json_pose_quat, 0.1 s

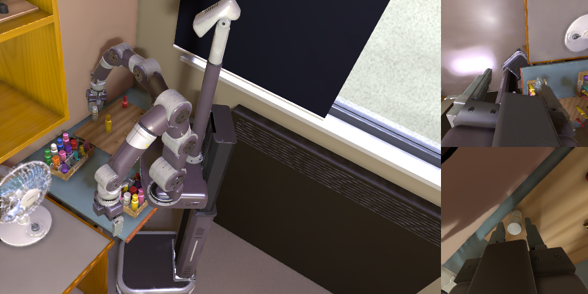R 396 -542 92, 12 -9 -99, -93 -36 -8, 44. L 252 331 355, 1 1 -100, 59 -81 0, 94. Base. Camera 191 1021 1426, -24 -69 -69, -97 12 21
{"right": {"position": [0.396, -0.542, 0.092], "rotation": [0.003, 0.820, -0.567, 0.073], "gripper": 0.044}, "left": {"position": [0.252, 0.331, 0.355], "rotation": [0.001, -0.951, -0.308, -0.007], "gripper": 0.094}, "base": [0.000, 0.000, 0.000]}

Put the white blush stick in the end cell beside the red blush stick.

{"right": {"gripper": 0.021}, "left": {"position": [0.251, 0.331, 0.355], "rotation": [0.000, -0.951, -0.308, -0.007]}}
